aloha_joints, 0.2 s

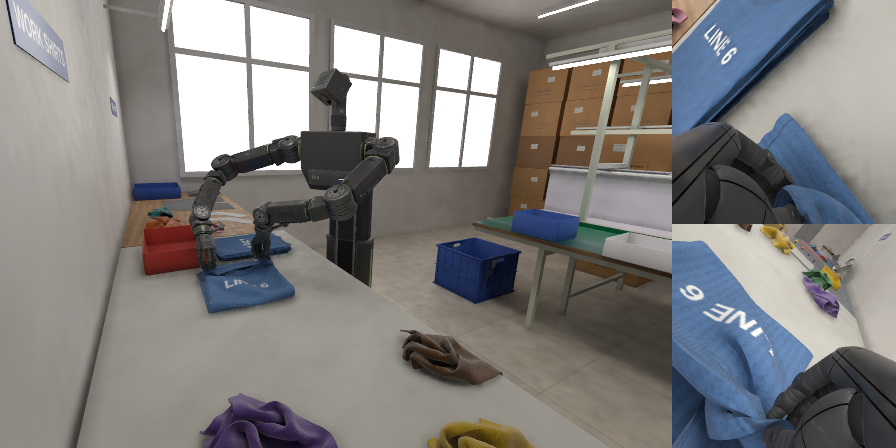R joints 52 68 -89 89 132 -25 -77, 474 -301 69, 9 13 -99, 57 81 16, 1, tips 14 37 103, 18 51 106, 4 49 105, -10 45 103, -23 46 92. L joints 59 -7 -98 78 -105 62 140, 314 -179 68, 14 20 -97, 56 79 24, 1, tips 13 -36 102, 17 -49 105, 3 -50 105, -11 -46 102, -24 -47 92. Torso joints 824. Base. Camera 1290 575 514, -88 -41 -24, -43 90 3
[1.030, -0.131, -1.713, 1.355, -1.828, 1.088, 2.443, 0.01, 0.013, -0.036, 0.102, 0.017, -0.049, 0.105, 0.003, -0.050, 0.105, -0.011, -0.046, 0.102, -0.024, -0.047, 0.092, 0.915, 1.186, -1.552, 1.550, 2.309, -0.434, -1.337, 0.01, 0.014, 0.037, 0.103, 0.018, 0.051, 0.106, 0.004, 0.049, 0.105, -0.010, 0.045, 0.103, -0.023, 0.046, 0.092, 0.824, 0.000, 0.000, 0.000]

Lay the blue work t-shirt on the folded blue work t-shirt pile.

[0.931, -0.204, -1.697, 1.245, -1.920, 1.098, 2.419, 0.00, 0.014, -0.047, 0.098, 0.017, -0.041, 0.102, 0.003, -0.046, 0.103, -0.011, -0.045, 0.102, -0.024, -0.047, 0.092, 0.781, 1.179, -1.462, 1.473, 2.441, -0.462, -1.530, 0.00, 0.014, 0.049, 0.098, 0.017, 0.040, 0.101, 0.004, 0.045, 0.103, -0.010, 0.044, 0.103, -0.023, 0.046, 0.092, 0.823, 0.000, 0.000, 0.000]
